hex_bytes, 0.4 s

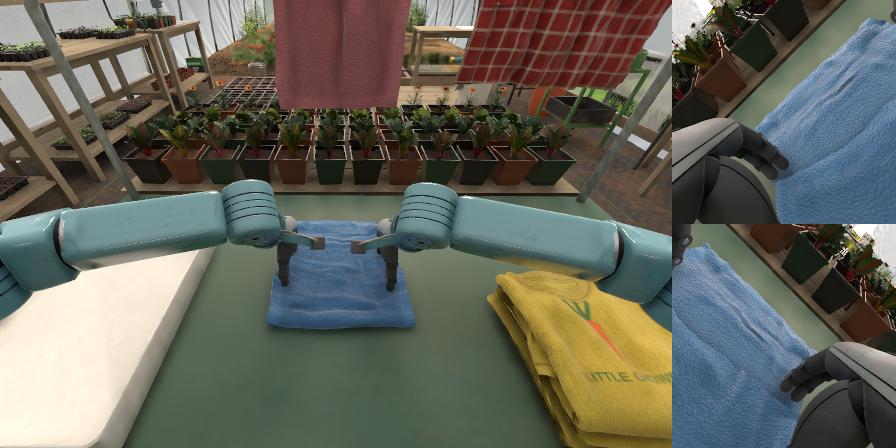R 99 424 378, 0 100 -4, 0 4 100, 81, tips 15 -2 124, 21 95 126, 4 95 125. L -95 424 386, 0 100 -4, 0 -4 -100, 75, tips 15 -2 124, 21 -92 125, 4 -92 125. Base. Head 0 40. Camera 449, 0 64 77, 100 0 0

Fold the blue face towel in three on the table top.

7FF80886380080080027D8008008008008008008008008007FE805865800800800377800800800800800800800800800800800800800800
